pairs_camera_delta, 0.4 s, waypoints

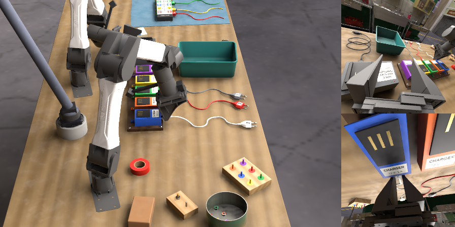R -17 10 1906, 31 78 55, -1 -57 82, 17. L -136 -306 2186, 93 30 -22, -34 41 -85, 75. Camera 1950, -2 -82 -57

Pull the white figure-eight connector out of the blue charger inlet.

R: position x=+1 y=-1 z=+1 rotation rx=-0.4 ry=-4.6 rz=-3.5 grip=-9
